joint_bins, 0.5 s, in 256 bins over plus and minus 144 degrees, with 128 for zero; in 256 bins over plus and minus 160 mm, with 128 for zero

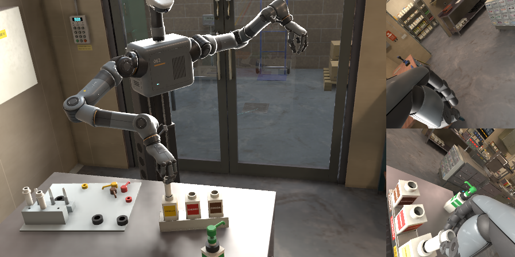R joints 16 69 -31 114 37 -57 40, 584 -328 1098, 5 -10 -99, 99 10 4, 17, tips 17 29 123, 25 62 124, 6 63 125, -14 42 56. L joints -25 81 54 118 74 -91 37, 427 538 1379, 0 0 -100, -90 -44 0, 5, tips 17 -36 124, 24 -57 125, 6 -57 125, -13 -40 67. Torso joints 855. Base. Camera 1709 -929 1906, -75 49 -43, 57 82 -7

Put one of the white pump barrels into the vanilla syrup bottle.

127 125 126 125 124 131 128 6 128 128 128 128 128 128 128 128 128 128 128 128 128 128 128 128 128 128 128 13 128 128 128 128 128 128 128 128 128 128 128 128 128 128 128 128
